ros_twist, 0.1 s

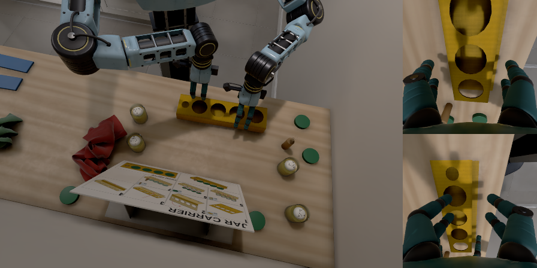R 339 1 974, 0 0 -100, -91 42 0, 56, tips 19 -36 131, 19 36 131, -19 36 131, -19 -37 131. L 444 138 930, 8 -4 -100, -89 44 -9, 112, tips 19 66 131, 19 -66 131, -19 -66 131, -19 66 131. Base. Camera 780 -145 1648, -36 14 -92, 27 96 4

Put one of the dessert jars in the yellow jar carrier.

right_twist: {linear: {x: 0.005, y: -0.006, z: 0.002}, angular: {x: 0.00, y: 0.00, z: 0.00}}
right_gripper: {position: 0.056}
right_thumb: {thumb_x: 0.000, thumb_y: 0.000, thumb_z: 0.000}
right_index: {index_x: 0.000, index_y: 0.000, index_z: 0.000}
right_middle: {middle_x: 0.000, middle_y: 0.000, middle_z: 0.000}
right_ring: {ring_x: 0.000, ring_y: 0.000, ring_z: 0.000}
left_twist: {linear: {x: -0.004, y: -0.001, z: 0.114}, angular: {x: 0.08, y: 0.15, z: 0.06}}
left_gripper: {position: 0.112}
left_thumb: {thumb_x: 0.000, thumb_y: 0.000, thumb_z: 0.000}
left_index: {index_x: 0.000, index_y: 0.000, index_z: 0.000}
left_middle: {middle_x: 0.000, middle_y: 0.000, middle_z: 0.000}
left_ring: {ring_x: 0.000, ring_y: 0.000, ring_z: 0.000}
cmd_vel: {linear: {x: 0.000, y: 0.000}, angular: {z: 0.00}}
